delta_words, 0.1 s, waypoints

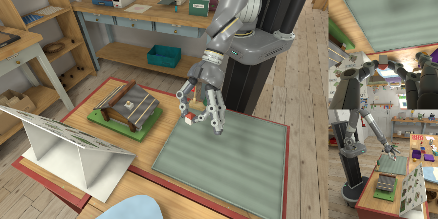R 65 457 420, -35 81 -47, 76 -6 -65, 19, tips 0 -23 175, 30 95 176, 0 19 177, -30 108 170. Camera 633, -4 71 70, 100 5 0

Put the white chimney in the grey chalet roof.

R left 67 up 13 away 17 cw 18 close 15t500509497i500500500m500485494r500501499
